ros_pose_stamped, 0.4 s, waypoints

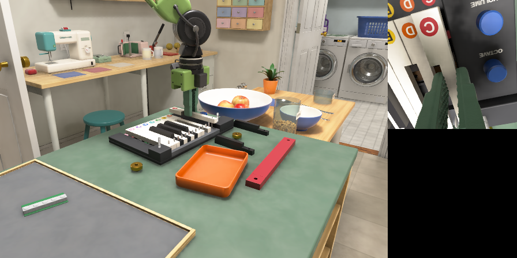R 848 237 877, 0 0 -100, 58 82 0, 12. Camera 910 -559 1158, -6 93 -37, 100 7 1
pose: {position: {x: 0.8477, y: 0.2373, z: 0.8772}, orientation: {x: 0.303, y: 0.953, z: 0.000, w: 0.001}}
gripper: {position: 0.0117}

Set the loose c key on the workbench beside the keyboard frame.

pose: {position: {x: 0.7956, y: 0.1921, z: 0.9017}, orientation: {x: 0.306, y: 0.952, z: -0.001, w: 0.001}}
gripper: {position: 0.0062}
